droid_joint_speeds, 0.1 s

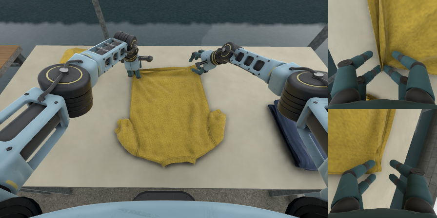R joints 76 22 -101 39 -56 30 147, 731 -159 46, 56 43 -71, 64 32 70, 30, tips 19 -23 131, 19 23 131, -19 23 131, -19 -23 131. L joints 78 0 -104 18 -88 55 -158, 702 138 27, 34 0 -94, -94 0 -34, 40, tips 19 28 131, 19 -28 131, -19 -8 130, -19 9 130. Torso joints 691. Base. Head 0 57. Camera 125 -1 578, 54 0 -84, 0 -100 0

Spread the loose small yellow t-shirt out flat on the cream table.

[0.00, 0.00, 0.00, 0.00, 0.00, 0.00, 0.00, 0.73, 0.000, 0.000, 0.000, 0.000, 0.000, 0.000, 0.000, 0.000, 0.000, 0.000, 0.000, 0.000, 0.00, 0.00, 0.00, 0.00, 0.00, 0.00, 0.00, 0.64, 0.000, 0.000, 0.000, 0.000, 0.000, 0.000, 0.000, 0.000, 0.000, 0.000, 0.000, 0.000, 0.000, 0.000, 0.000, 0.00, 0.00, 0.00]
